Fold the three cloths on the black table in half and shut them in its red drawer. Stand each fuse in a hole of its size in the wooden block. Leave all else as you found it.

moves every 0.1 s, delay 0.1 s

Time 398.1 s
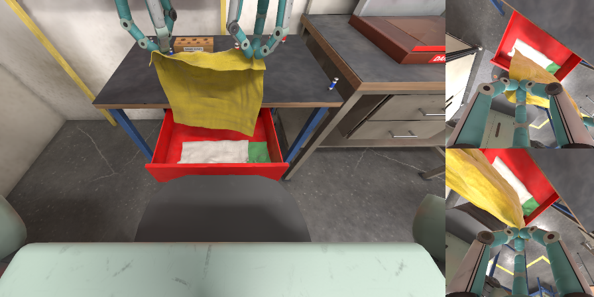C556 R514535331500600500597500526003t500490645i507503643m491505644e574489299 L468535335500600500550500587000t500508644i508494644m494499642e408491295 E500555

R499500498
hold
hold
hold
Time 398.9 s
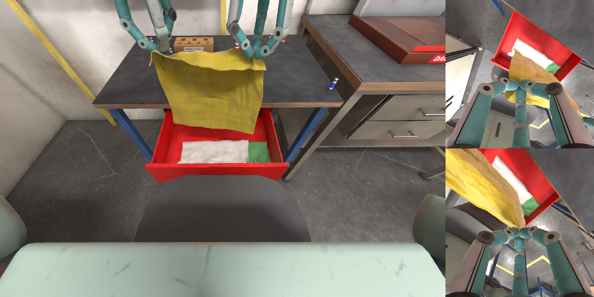C556 R514535331500600500597500526003t500490645i507503643m491505644e574489299 L468535335500600500550500587000t500508644i508494644m494499642e408491295 E500555

hold
hold
hold
hold
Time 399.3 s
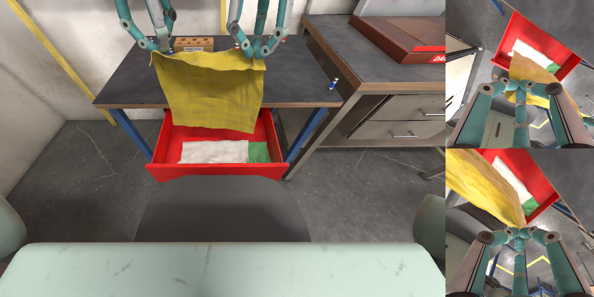C556 R514535331500600500597500526003t500490645i507503643m491505644e574489299 L468535335500600500550500587000t500508644i508494644m494499642e408491295 E500555

hold
hold
hold
hold
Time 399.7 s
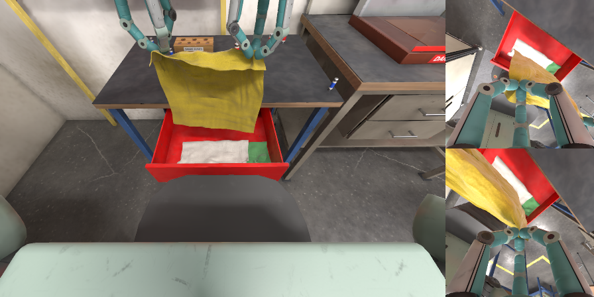C556 R514535331500600500597500526003t500490645i507503643m491505644e574489299 L468535335500600500550500587000t500508644i508494644m494499642e408491295 E500555

hold
hold
R499502498 L499504495
R499505496 L499509490
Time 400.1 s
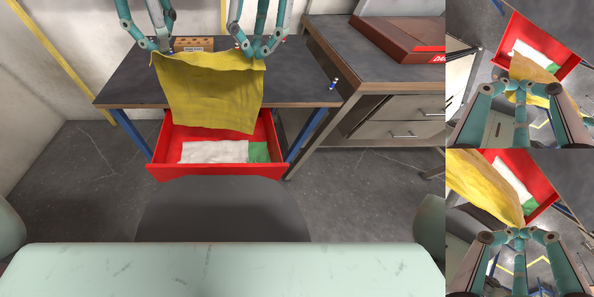C556 R514535331500600500597500526003t500490645i507503643m491505644e574489299 L468535335500600500550500587000t500508644i508494644m494499642e408491295 E500555

R499510494 L499516485
R498515492 L499522480
R498519489 L499528477
R498523487 L499532474
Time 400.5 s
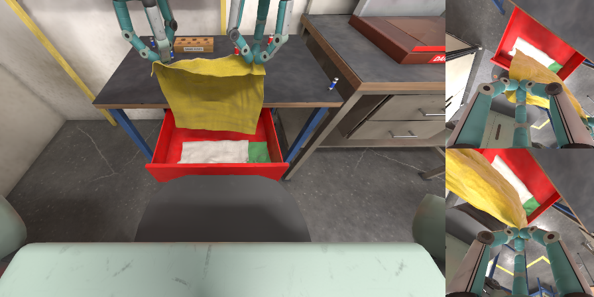C556 R514538330500600500597500526003t500490645i507503643m491505644e575491300 L468539331500600501550500587000t500508644i508494644m494499642e406494296 E500555

R499525485 L499534473
R499527484 L499534473
R499530483 L500535474
R499531482 L499536474
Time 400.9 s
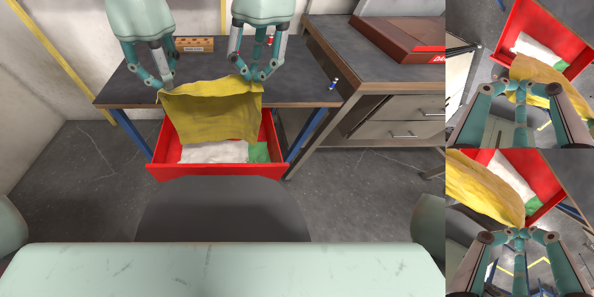C556 R514545326500600500597500526003t500490645i507503643m491505644e578494302 L468550324500600501550499587000t500508644i508494644m494499642e401499298 E500555

R499532481 L499535476
R499530481 L499532479
R499526483 L499526483
R499520487 L499520487
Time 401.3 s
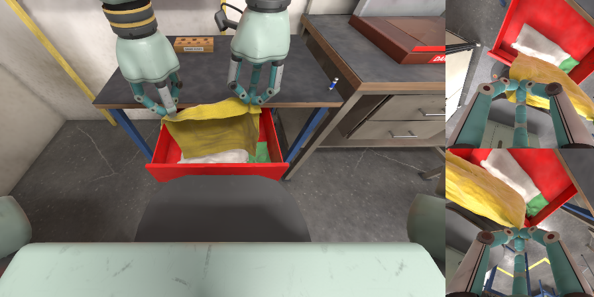C556 R514555321500600500597500526003t500490645i507503643m491505644e581500305 L469561316500600501550499587001t500508644i508494644m494499642e398505300 E500555

R499513491 L499513491
hold
hold
hold
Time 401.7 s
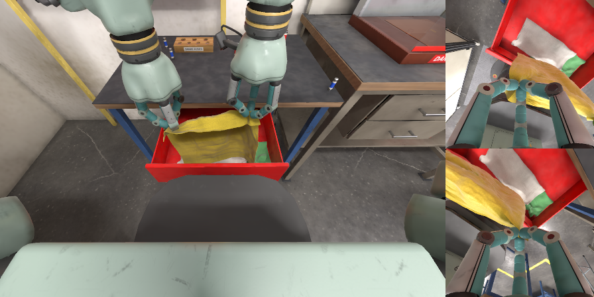C556 R514561317500600500597500526003t500490645i507503643m491505644e581502307 L469566313500600501550499587001t500508644i508494644m494499642e397508302 E500555

hold
hold
hold
R497500499 L498501499
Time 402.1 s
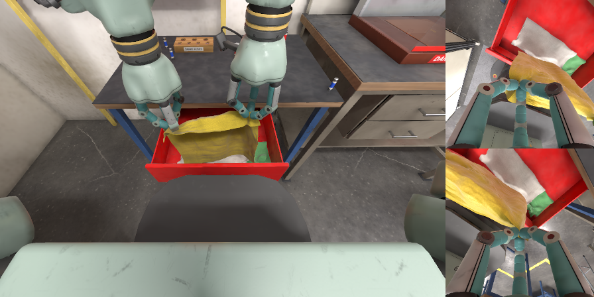C556 R514561317500600500597500526003t500490645i507503643m491505644e581503307 L469566313500600501550500587001t500508644i508494644m494499642e397508302 E500555

hold
hold
hold
hold
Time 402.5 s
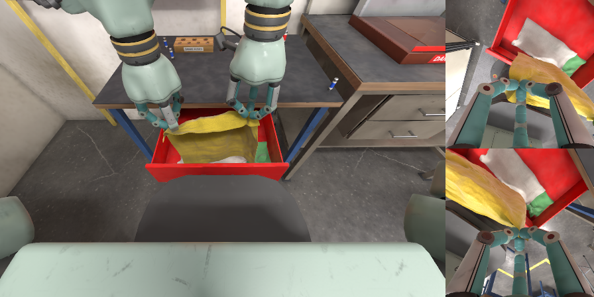C556 R514561317500600500597500526003t500490645i507503643m491505644e581503307 L468566313500600500550500587001t500508644i508494644m494499642e397508302 E500555

hold
R499503499 L499503498
R499506499500499500500 L499506499
R500511500 L500510499
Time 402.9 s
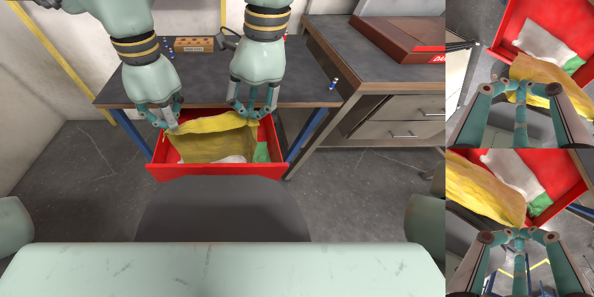C556 R514561317500600500597500526003t500490645i507503643m491505644e581503307 L468567313500600500550500587000t500508644i508494644m494499642e397508302 E500555

R500513501 L500512501499500500500
R500514503 L500513503
R500513506 L500513506
R499512511 L500512511
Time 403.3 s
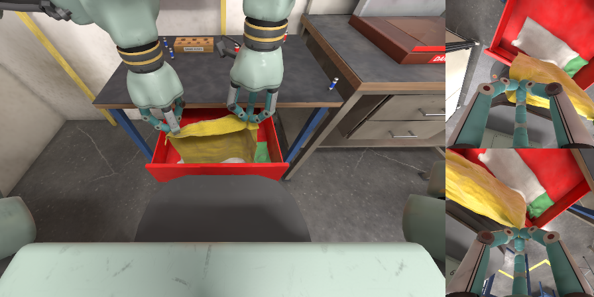C556 R514565318500600500596500526003t500490645i507503643m491505644e582505309 L469570314500600500550500587001t500508644i508494644m494499642e397510303 E500555

R499510515 L499511514
R498510517 L499510517
R499510517 L499511517
R498510516 L499511517
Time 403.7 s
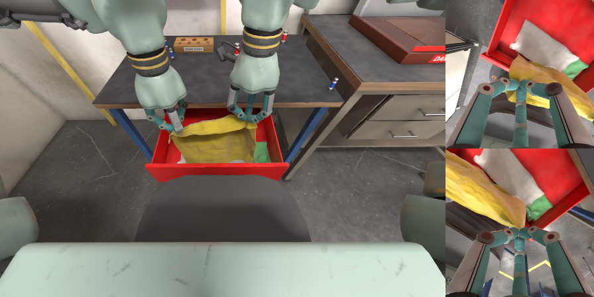C556 R514569323500600500596500526003t500490645i507503643m491505644e581507310 L469574318500600499550501587001t500508644i508494644m494499642e398512305 E500555

R499510516 L499511516
R499511516 L499511516
R499512515 L499511515
R499512515 L499512514
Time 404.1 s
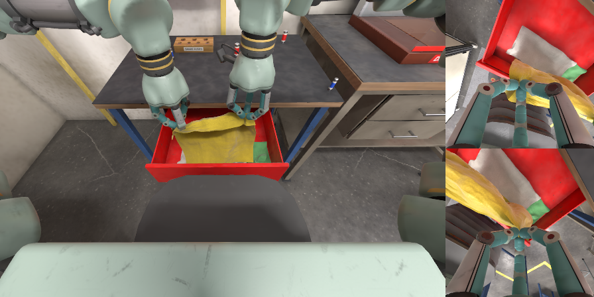C556 R514572328500600500596500526003t500490645i507503643m491505644e581510312 L469577324500600499550501587001t500508644i508494644m494499642e399515306 E500555

R499512514 L499512514
R499512513 L499513514
R498513512 L499513514
R498513511 L499513513
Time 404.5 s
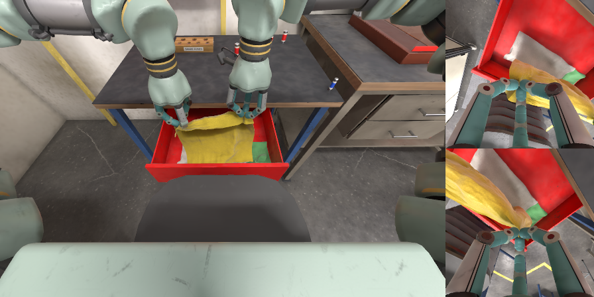C556 R514576333500600500596500526003t500490645i507503643m491505644e580512313 L469581329500600499550501587001t500508644i508494644m494499642e399517308 E500555

R499511510 L499512511
R499509508 L499510509
R499507506 L499507506
L499504503
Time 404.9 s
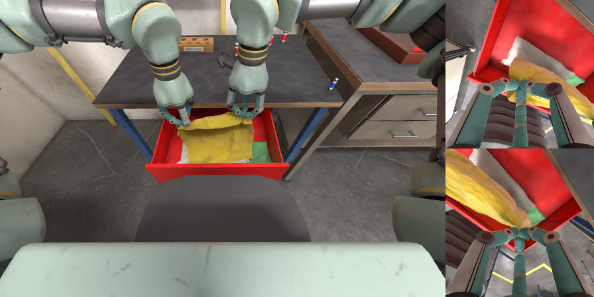C556 R514580337500600500596500526003t500490645i507503643m491505644e579515315 L469585333500600499550501587000t500508644i508494644m494499642e400520310 E500555

L499502501
hold
hold
hold
hold
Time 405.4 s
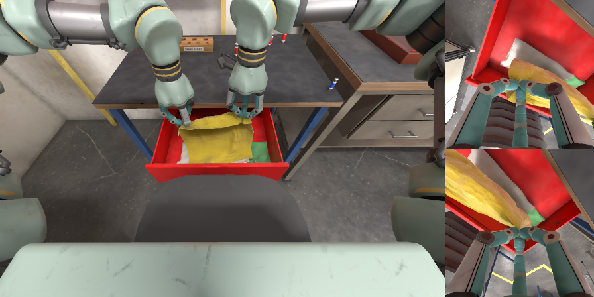C556 R514581338500600500596500526003t500490645i507503643m491505644e579516315 L469586334500600500550501587000t500508644i508494644m494499642e401520310 E500555

hold
R499502501501500500500 L499502500501500500500
R498504503503500500500 L499504503503500500500
R498507507504500500500 L499507506505500500500
R498509510506500500500 L498510509506501499500
R498512513507500500500 L498512511507501499500
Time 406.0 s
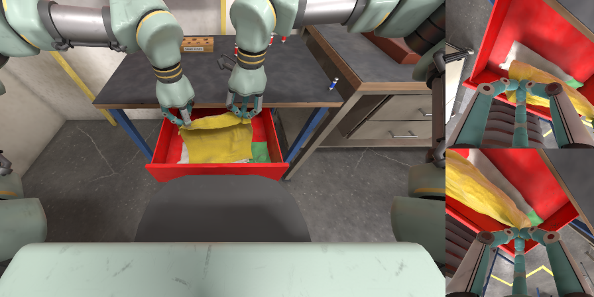C556 R514582340500600503596499527003t500490645i507503643m491505644e579516315 L469588336500600503550498587000t500508644i508494644m494499642e401521310 E500555

R497514515508500500500 L497514513508500500500
R497515516509500500500 L497515513509500500500
R497516516509500500500 L498516514510500500500
R497516516510500500500 L498516513511500500500
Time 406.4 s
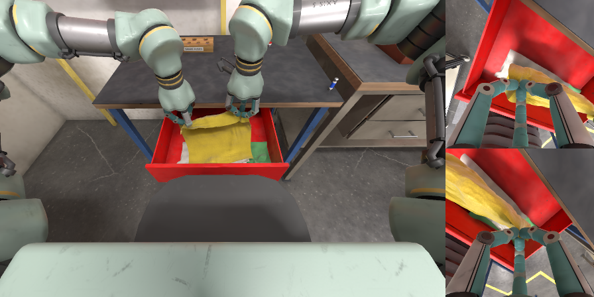C556 R513587345500599511596497526003t500490645i507503643m491505644e578518316 L468592340500599511550490586000t500508644i508494644m494499642e400523311 E500555

R497516515512500500500 L498517513512500500500
R497517515513500500500 L497517512513500500500
R497517514514500500500 L497518512514500500500
R498517514515500500500 L497517512514500500500
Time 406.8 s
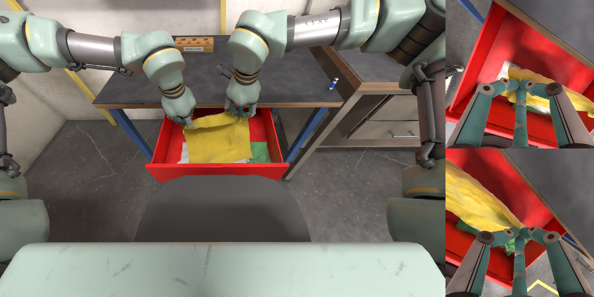C556 R513592351500597524596494526003t500490645i507503643m491505644e578521317 L468597345500597524550479584001t500508644i508494644m494499642e399526311 E500555

R498517514515500500500 L498518512515500499500
R498517513514500500500 L497517511514500499500
R498516511513500500500 L498515509513500499500
R498513509511500500500 L498513507511500500500
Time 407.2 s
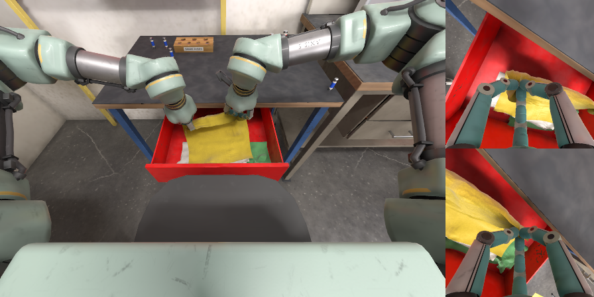C556 R512597355500593537597490524003t500490645i507503643m491505644e577524319 L467602349500593537550467580001t500508644i508494644m494499642e399530312 E500555

R498510506508500500500 L499510505508500500500
R499506503505500500500 L499506503505500500500
R499503501
hold
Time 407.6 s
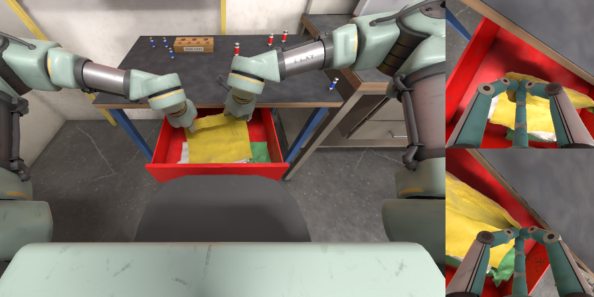C556 R512601359500588547596488523003t500490645i507503643m491505644e577526320 L467606352500588547550459577001t500508644i508494644m494499642e399532313 E500555

hold
hold
R499502499501500500500 L499502499501500500500e509502505
R500506499502500500500 L500505500502500500500e510504506
R500511499503500500500 L501509500503500500500e511506507
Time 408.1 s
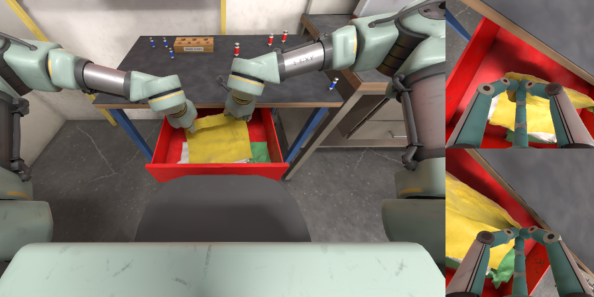C556 R512601359500588547597488523003t500490645i507503643m491505644e577527320 L467606352500588547550459576001t500508644i508494644m494499642e399533313 E500555

R501515499504501500500 L501513500504500500500
R502517498504501500500 L502515498504500500500
R503519497 L503515497
R503519494499500500500 L503515493499500500500
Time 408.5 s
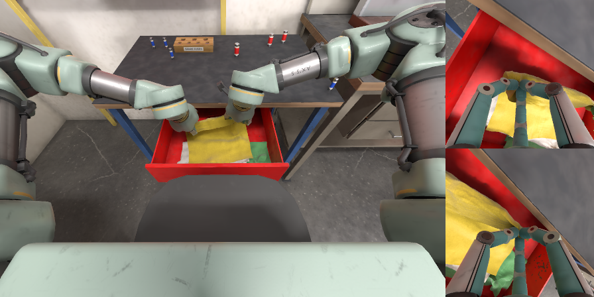C556 R513606359500586551597487522003t500490645i507503643m491505644e577529320 L468610353500586551550456575001t500508644i508494644m494499642e400534314 E500555

R504519490496500500500 L503514489496500500500
R504516487493500500500 L504512486493500500500
R504513485491500500500 L504509484491500500500
R503510483489500500500 L504507482489500500500
